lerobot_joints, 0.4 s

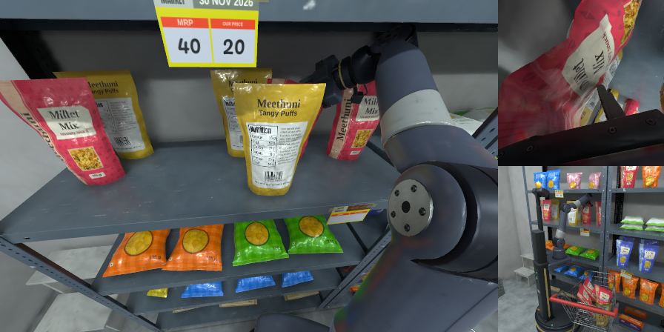R joints 2 21 45 51 85 70, 563 157 1474, 37 76 -53, -72 -13 -68, 52. Torso joints 577. Base. Head 13 38. Camera 25 174 1616, 77 18 -61, 23 -97 0
{"j1.pos": 1.9, "j2.pos": 21.1, "j3.pos": 44.7, "j4.pos": 51.2, "j5.pos": 84.7, "j6.pos": 69.8, "grip.pos": 47, "t1.pos": 576.7, "forward.pos": 0.0, "left.pos": 0.0, "turn_left.pos": 0.0, "pan.pos": 13.5, "tilt.pos": 37.6}

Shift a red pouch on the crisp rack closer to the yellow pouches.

{"j1.pos": 2.3, "j2.pos": 22.4, "j3.pos": 43.1, "j4.pos": 53.7, "j5.pos": 83.8, "j6.pos": 67.4, "grip.pos": 0, "t1.pos": 576.7, "forward.pos": 0.2, "left.pos": -0.2, "turn_left.pos": 0.0, "pan.pos": 13.3, "tilt.pos": 37.6}
